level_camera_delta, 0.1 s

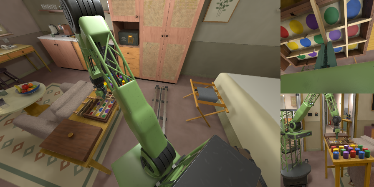R -353 687 629, 0 100 0, 24 0 97, 5. Base. Camera 754, 0 70 72, 100 0 0

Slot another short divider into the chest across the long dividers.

R500504500500500500495 B500500500
